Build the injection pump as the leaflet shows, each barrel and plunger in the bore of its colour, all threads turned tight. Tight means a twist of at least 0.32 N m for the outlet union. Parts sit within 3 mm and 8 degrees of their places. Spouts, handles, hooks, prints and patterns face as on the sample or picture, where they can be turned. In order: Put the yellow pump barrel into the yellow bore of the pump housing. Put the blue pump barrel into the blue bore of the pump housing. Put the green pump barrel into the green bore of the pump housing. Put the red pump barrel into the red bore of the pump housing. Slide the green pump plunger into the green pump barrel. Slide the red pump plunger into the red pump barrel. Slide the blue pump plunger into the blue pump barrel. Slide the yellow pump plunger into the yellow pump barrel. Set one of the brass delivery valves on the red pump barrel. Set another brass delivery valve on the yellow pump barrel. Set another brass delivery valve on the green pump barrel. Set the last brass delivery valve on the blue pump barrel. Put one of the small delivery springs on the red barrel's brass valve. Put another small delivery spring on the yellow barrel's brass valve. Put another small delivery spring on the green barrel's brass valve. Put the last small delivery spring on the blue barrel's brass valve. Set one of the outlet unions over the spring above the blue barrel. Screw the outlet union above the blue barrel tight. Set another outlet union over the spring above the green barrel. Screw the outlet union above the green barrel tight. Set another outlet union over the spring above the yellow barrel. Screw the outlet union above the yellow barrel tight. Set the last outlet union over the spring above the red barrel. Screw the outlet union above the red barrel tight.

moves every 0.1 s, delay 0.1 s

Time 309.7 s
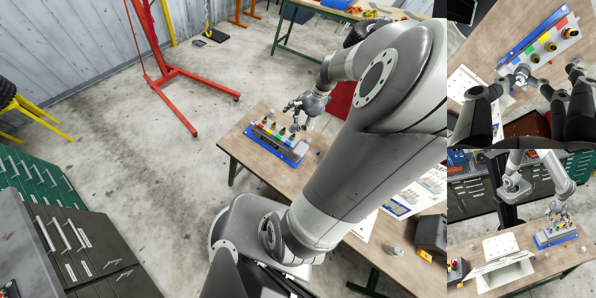C560 R590639364500600500482500598020t500476675i530594676m500519676r470594676e554525284

R507513500501493499500
R502506499500498499500
R500501500
hold
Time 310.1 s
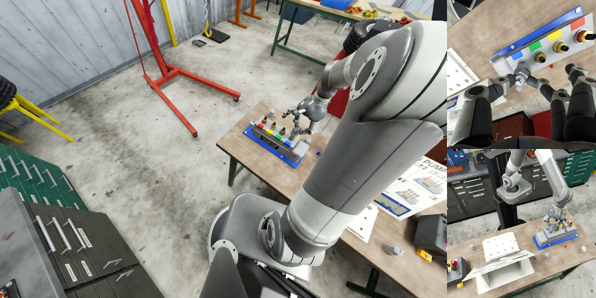C560 R595646365500600500467500594019t500476675i530594676m500519676r470594676e557526289

R500499500501500500500
hold
hold
hold
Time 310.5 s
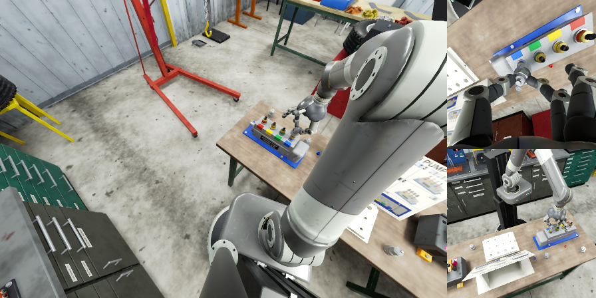C560 R595646365500600500467500594019t500476675i530594676m500519676r470594676e557526288

R500498501496502499500
R499498502493505498500
R499499503491506497500
R499498503490507497500
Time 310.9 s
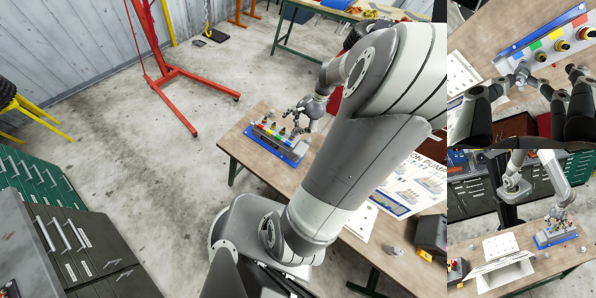C560 R595645365502600493472507596019t500476675i530594676m500519676r470594676e556528291

R499498503491506498500
R500499503492505498500e494510519
R500499501495503499500
hold
